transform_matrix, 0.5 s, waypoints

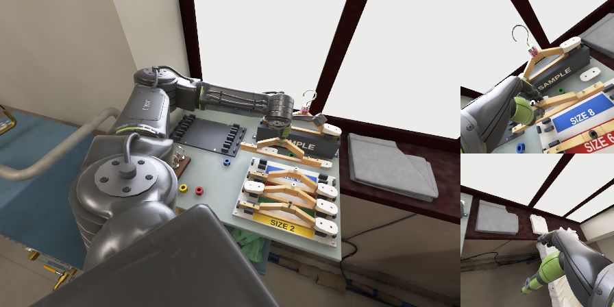R 579 -113 399, 0 0 -100, 100 0 0, 96, tips 15 -12 123, 21 106 124, 4 106 125, -13 107 122, -28 104 102. L 514 374 146, 4 -4 -100, -81 -58 -1, 10, tips 14 -33 124, 24 -57 126, 6 -58 125, -10 -43 56, -22 -41 51. Base. Head 54 48. Camera 70 66 640, 39 54 -74, 81 -59 0
right matrix: 0.000 1.000 -0.003 0.579 1.000 0.000 -0.002 -0.113 -0.002 -0.003 -1.000 0.399; gripper: 0.096; thumb: 0.015 -0.012 0.123; index: 0.021 0.106 0.124; middle: 0.004 0.106 0.125; ring: -0.013 0.107 0.122; little: -0.028 0.104 0.102
left matrix: 0.582 -0.812 0.041 0.514 -0.811 -0.583 -0.041 0.374 0.057 -0.009 -0.998 0.146; gripper: 0.010; thumb: 0.014 -0.033 0.124; index: 0.024 -0.057 0.126; middle: 0.006 -0.058 0.125; ring: -0.010 -0.043 0.056; little: -0.022 -0.041 0.051
base: 0.000 0.000 0.000
head: 0.944 0.833

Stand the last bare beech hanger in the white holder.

left matrix: 0.581 -0.812 0.053 0.538 -0.810 -0.583 -0.052 0.314 0.074 -0.013 -0.997 0.131; gripper: 0.000; thumb: 0.016 -0.043 0.121; index: 0.023 -0.051 0.124; middle: 0.006 -0.054 0.123; little: -0.021 -0.041 0.051
